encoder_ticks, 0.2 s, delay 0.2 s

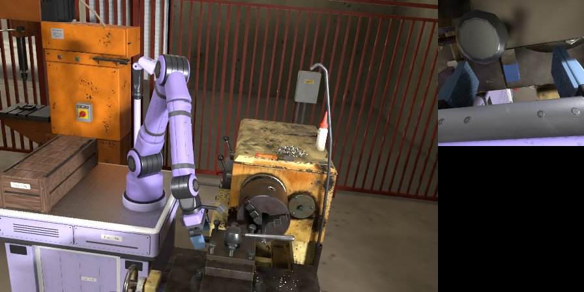R joints 44 20 -16 127 50 32 -102, 541 -459 1075, 36 0 -93, 1 -100 0, 94. Camera 652 -1535 1810, -7 93 -35, 99 10 8
2547,2281,1861,3494,2611,2409,891,94

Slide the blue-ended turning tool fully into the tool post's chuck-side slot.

2543,2281,1847,3490,2607,2439,946,94
